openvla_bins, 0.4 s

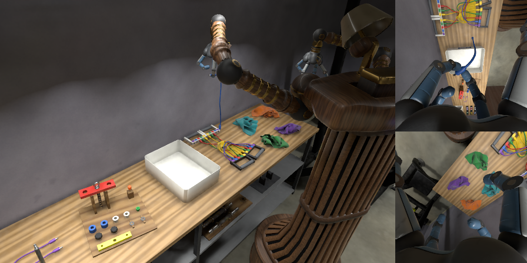R 760 -374 1840, -5 84 54, -69 -42 59, 163, tips 0 -148 155, 79 1 179, 0 35 132, -80 0 179. L 92 -336 1550, -5 84 55, 100 9 -4, 163, tips 0 149 155, 14 1 177, 0 -34 132, -15 -1 178. Base. Camera 1170, 5 -84 -54

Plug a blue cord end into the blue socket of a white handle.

128 128 128 128 128 128 212 128 128 128 128 128 128 128 128 128 128 128 128 128 128 128 128 128 128 213 128 128 128 128 128 128 128 128 128 128 128 128 128 128 128
